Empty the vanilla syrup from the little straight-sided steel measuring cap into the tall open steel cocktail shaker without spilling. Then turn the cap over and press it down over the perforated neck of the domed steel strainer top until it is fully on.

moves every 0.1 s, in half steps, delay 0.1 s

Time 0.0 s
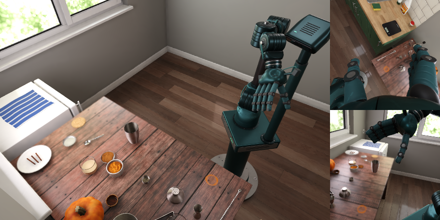C545 R604658413501572430411469466126t500424645i535574647m512574647r488574647l465574647

hold
Ri500503499l500503499
Ri500511495l500511495
Ri500520489l500520489
Ri500519489l500519489
Ri500516489l500516489
Ri500511491l500511491
Ri500507494l500507494
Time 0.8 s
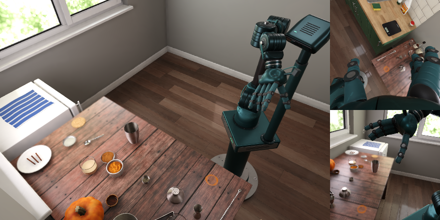C545 R604658413501572430411469466126t500424644i535597634m512574647r488574647l465597634

hold
hold
R492502501500502500500t500504500m500496500r500496500
R477508499500506500500t500507500m500493500r500493500
R454518499500512497500t500510500m500491500r500491500
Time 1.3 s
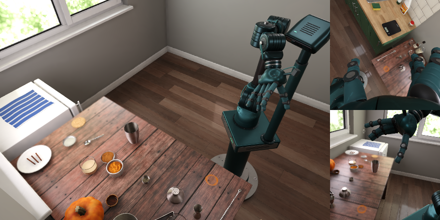C545 R603658413500572430411469468124t500428645i535602629m512569647r488569647l465602629

R432528498498516496500t500510499m500490499r500490499
R412542498498522496500t500509499m500490499r500490499
R398554499498526496500t500508500m500490500r500490500
R388564499498528496500t500507500m500490500r500490500
R385570499497528497500t500507499m500489500r500489500
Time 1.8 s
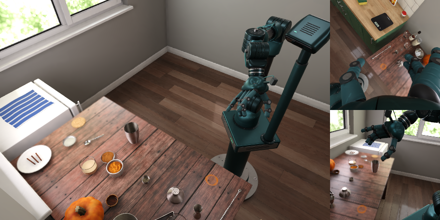C545 R581669412491571430405473485096t500440645i535602629m512554647r488554647l465602629

R388574499498528499500t500507499m500489500r500489500
R393574498500528497500t500508499m500495500r500495500
R393578498500528497500t500509500m500495500r500495500
R393580498498528496500t500510500m500496500r500496500
R395582499497528497500t500504500m500499500r500499500
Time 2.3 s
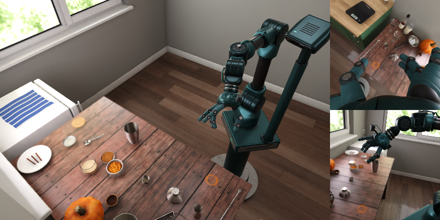C545 R553688412477571433403476508075t500449645i535602629m512543646r488543646l465602629

R396582498498526499500t500508500i500498502m500491500r500491500l500498502
R397584496498526499500t500499500i500501500m500499500r500499500l500501500
R397586496500526497500t500502500
R399588497498526496500t500504500
R399590497498526496500t500511499i500498501m500493499r500493499l500498501
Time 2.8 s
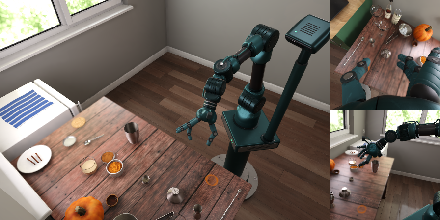C545 R527709411466571438406479529069t500453645i535602630m512540646r488540646l465602630

R402590497497526497500t500521497i500496503m500484498r500484498l500496503
R404588497498526499500t500501500i500502498m500502500r500502500l500502498
R404590497498526499500t500497500i500504496m500506501r500506501l500504496
R403592496500524497500t500492501i500504496m500510501r500510501l500504496
R404594497498524496500i500504496l500504496
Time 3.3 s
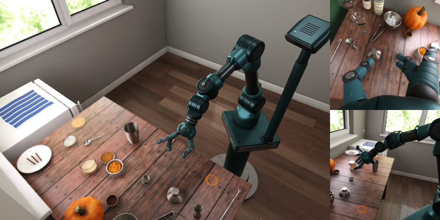C545 R503731411455571446414483548061t500460644i535597634m512539647r488539647l465597634

R406596495497524497500m500502500r500502500
R407596497497524497500i500504497l500504497
R409598495498524499500
R412600498498522499500
R416602496498522499500i500504496l500504496
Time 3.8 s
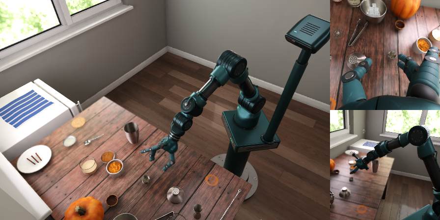C545 R480755410448572454424486564065t500457645i535599632m512541647r488541647l465599632

R426596496498520499500
R440584495498516499500i500504497l500504497
R458568497498510499500i500502498l500502498
R477548497498506499500i500503497l500503497
R491528498
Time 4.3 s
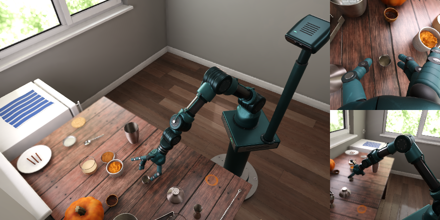C545 R467775410444573460432488572066t500457645i535601630m512541647r488541647l465601630

hold
R500502500
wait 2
R496510499t500502500m500498500r500498500
R492522501t500501500m500499500r500499500
R490538500t500509499i500497502m500493499r500493499l500497502
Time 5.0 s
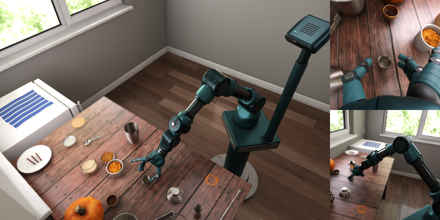C545 R466777410444573460433488573065t500457645i535603629m512540647r488540647l465603629

R492544501t500501500i500500501m500499500r500499500l500501500
R496542499t500502500m500498500r500498500
R497534500i500502499l500502499
R500526500
R500520500
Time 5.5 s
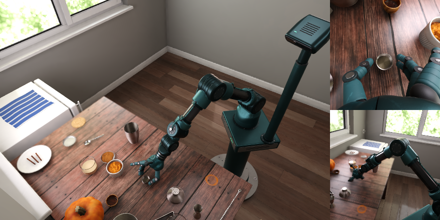C545 R464787409444573460433488573058t500461644i535603629m512537646r488537646l465603628

R500512500
hold
hold
Rt500503500m500497500r500497500
Rt500507500m500493500r500493500
Rt500510500m500490500r500490500
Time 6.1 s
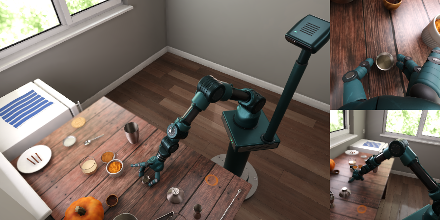C545 R464788409444573460432488573056t500461644i535603629m512535646r488535646l465603629

Rt500512500m500490500r500490500
Rt500504500i500499501m500498500r500498500l500499501
Rt500507498i500497503m500495499r500495499l500497503
Rt500509497i500493506m500493498r500494498l500493506
Ri500492506m500492498l500493506
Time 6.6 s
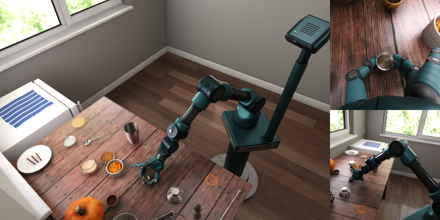C545 R464789410444573460433488573039t500470644i535601631m512527646r488526646l465601631

R500492500t500507499i500493506l500493506
R499478502t500505499i500494505m500494499r500496499l500493505
R496456507502498501500i500493504l500494504
R494436521504496501500t500506499i500495503r500496500l500495503
R488422537507494498500l500495503
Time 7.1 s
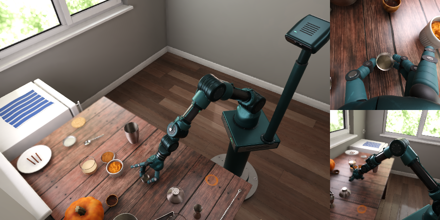C545 R464783411444573460432487572038t500470644i535588641m512526646r488525646l465590639

R483416553510492498500l500494503
R478418568511490496500
R475424578514488496500l500495503
R473434587517486495500l500495503
R471440590517486495500
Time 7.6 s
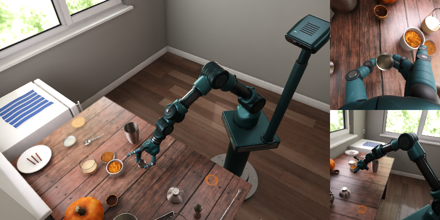C545 R459764426449578463426482565038t500470644i535584643m512526646r488525646l465583643

R470446594517486495500r500496499l500498501
R470452594517486495500
R470456597517484495500
R469460601518484494500
R468466603518484494500
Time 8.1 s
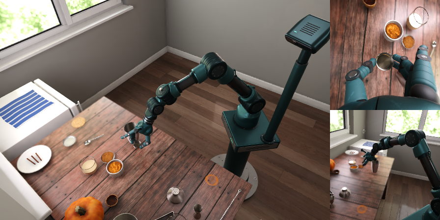C545 R452751450456584469418477552038t500470644i535584643m512526646r488525646l465580645

R466470601519484495500
R468476603518484497500
R468482603519484495500
R469492598517486495500
R472504585514488496500
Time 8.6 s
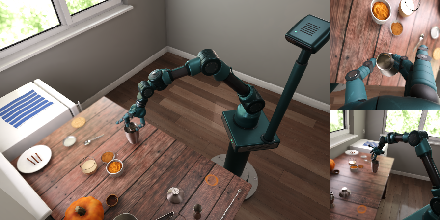C545 R444745475464590477411473536038t500470644i535584643m512526646r488525646l465580645

R480514566511490496500
R488520540508494499500
R493518518
R498508506503500500500
R499502502
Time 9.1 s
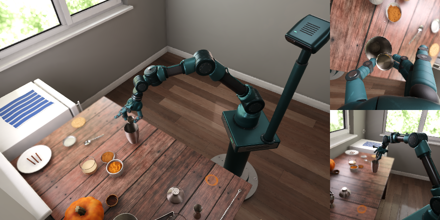C545 R440749487466592481408472529038t500470644i535584643m512526646r488525646l465580645

hold
hold
hold
R500500500509496502500
R497500500519492502500
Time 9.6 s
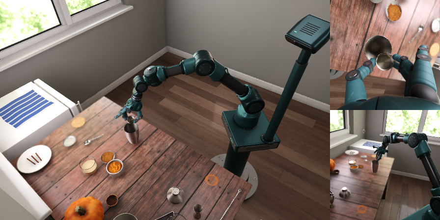C545 R440749487467592482408472528038t500470644i535584643m512526646r488525646l465580645

R496502499530490504500
R496504499537488505500
R497504497541486507500t500507499m500494499r500495499
R497504497541484507500t500508498r500494498
R497504495542484509500t500509498m500492498r500493498
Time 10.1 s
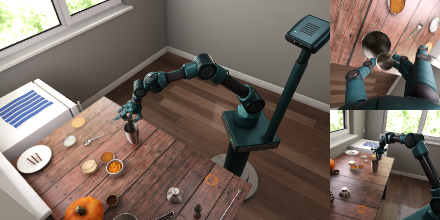C545 R439749488463593503408463510038t500470644i535584643m512526646r488525646l465580645

R498506493541484510500
R500504490540484512500
R500504490538484513500
R500504490540484514500
R500504490540484514500
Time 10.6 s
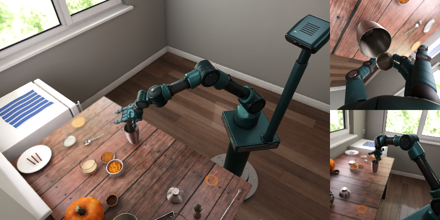C545 R438750486452584526412455483037t500470644i535584643m512526646r488525646l465580645

R502504488539484516500
R503504490537482518500
R503504490537482518500
R503502490536482519500
R503502490534484518500m500493499
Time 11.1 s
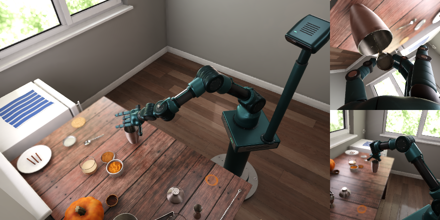C545 R439751484437565542423453456037t500470644i535584643m512526646r488525646l465580645

R504502493533484519500t500507499m500494499r500495499
R505502491535482521500t500506499m500495499r500496499
R505502494534482522500
R506502492534482522500t500507499m500494499r500495499
R506504492534484522500
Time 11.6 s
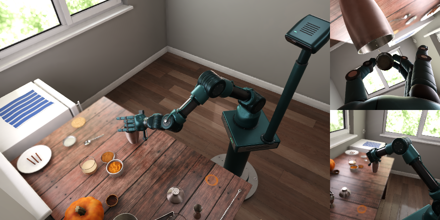C545 R439750482421540546439457433038t500470644i535584643m512526646r488525646l465580645

R505502494526486519500t500508499
R504504495519488515500t500509498m500493498r500494498
R503502500511494509500t500508499m500494499r500495499
Rt500506499
Rr500496499
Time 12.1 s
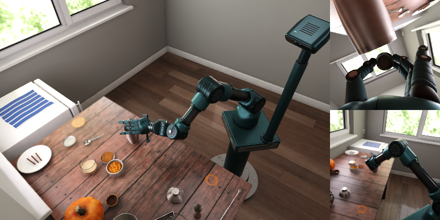C545 R440751481412521543452463420037t500470644i535584643m512526647r488525646l465580645

hold
hold
hold
hold
hold
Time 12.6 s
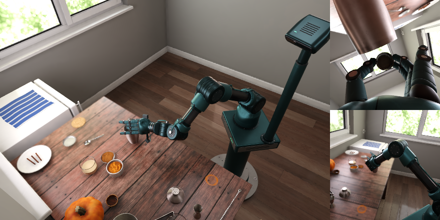C545 R440751481413521544452463421038t500470645i535584643m512526647r488525646l465580645

R510488498
R525480492498504499500
R549482481495510493500
R569498466490516487500
R588522453487522481500
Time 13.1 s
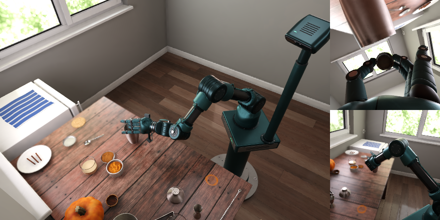C545 R447748479415524547447463423038t500470645i535584643m512526647r488525646l465580645

R597544445485528477500t500508498m500493498r500494498
R599564442483532476500t500509498
R594576442482532475500t500510498m500492498
R588586446483530476500r500494499
R581590448485528477500
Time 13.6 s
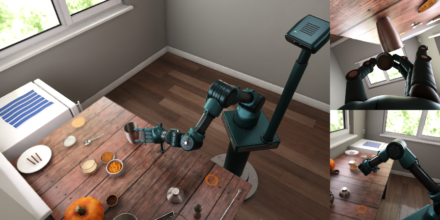C545 R470762466434546559425466443037t500470645i535584643m512526646r488525646l465580645

R573594451486526479500
R561590460487522481500
R543576473490516487500
R527560483494510492500
R513544490497506495500
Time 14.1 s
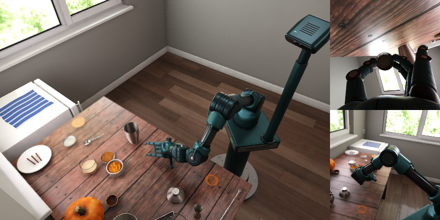C545 R485782456452560564412473460037t500470645i535584643m512526646r488525646l465580645

R507530495t500506499m500495499r500496499
R501516498
hold
Rt500507499r500495499
Rt500508498m500493498r500494498
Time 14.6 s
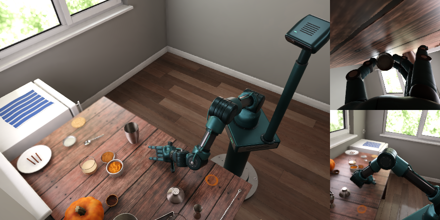C545 R487788456455561565411474462038t500470645i535584643m512526647r488525646l465580645

Rt500509498r500493498
Rt500505499i500503498m500496499r500497499
R500500500500496500500t500499500i500501500m500501500r500500501
Rr500501500
Rt500499500m500501500r500501500
